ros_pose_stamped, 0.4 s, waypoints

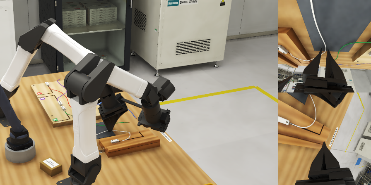R 398 -174 80, 46 30 -84, 74 40 55, 0. L 339 -33 17, 36 -14 -92, 40 91 1, 17. Camera -512 -1275 914, 56 70 -44, 80 -60 5
right_pose: {position: {x: 0.3978, y: -0.1742, z: 0.0796}, orientation: {x: 0.486, y: 0.826, z: 0.257, w: 0.126}}
right_gripper: {position: 0.0000}
left_pose: {position: {x: 0.3390, y: -0.0327, z: 0.0167}, orientation: {x: 0.204, y: 0.959, z: -0.034, w: 0.194}}
left_gripper: {position: 0.0170}

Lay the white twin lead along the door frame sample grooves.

right_pose: {position: {x: 0.3979, y: -0.1743, z: 0.0796}, orientation: {x: 0.486, y: 0.826, z: 0.257, w: 0.126}}
left_pose: {position: {x: 0.3386, y: -0.0355, z: 0.0156}, orientation: {x: 0.203, y: 0.958, z: -0.041, w: 0.197}}
left_gripper: {position: 0.0018}
